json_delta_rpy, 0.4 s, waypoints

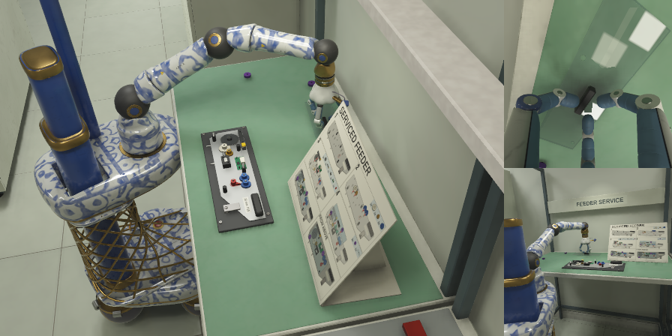R 546 -363 17, 0 0 -100, -89 46 0, 29, tips 0 -23 133, 19 11 132, -19 11 132. Base. Camera -354 -1441 1093, 37 64 -67, 83 -55 -7

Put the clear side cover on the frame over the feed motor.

{"arm": {"position": {"x": 0.1, "y": -0.1, "z": -11.4}, "rotation": {"roll": -0.1, "pitch": -0.1, "yaw": 0.0}, "thumb": {"thumb_x": 0.0, "thumb_y": 0.1, "thumb_z": 0.0}, "index": {"index_x": 0.1, "index_y": 0.1, "index_z": -0.1}, "middle": {"middle_x": 0.1, "middle_y": 0.0, "middle_z": 0.1}}, "base": {"forward": -0.1, "left": -0.1, "turn_left": 0.0}}
